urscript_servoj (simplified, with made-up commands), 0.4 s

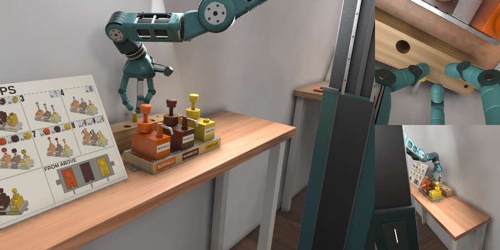R joints 40 48 40 -34 -107 -60, 433 -370 129, 4 -2 -100, 96 27 3, 25, tips 0 -21 153, 18 10 152, -18 10 152. Torso joints 813. Base. Camera 801 585 397, -47 -83 -30, -87 48 4
servoj([0.6964, 0.8411, 0.6911, -0.5855, -1.8748, -1.0421])
rq_move(213)
set_thumb([0.000, -0.021, 0.153])
set_index([0.018, 0.010, 0.152])
set_middle([-0.018, 0.010, 0.152])
set_torso([0.813])
set_base([0.000, 0.000, 0.0000])

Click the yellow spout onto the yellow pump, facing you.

servoj([0.6924, 0.7662, 0.8554, -0.6867, -1.7676, -1.3549])
rq_move(212)
set_index([0.017, 0.010, 0.152])
set_middle([-0.018, 0.011, 0.152])
set_base([0.000, 0.000, 0.0001])
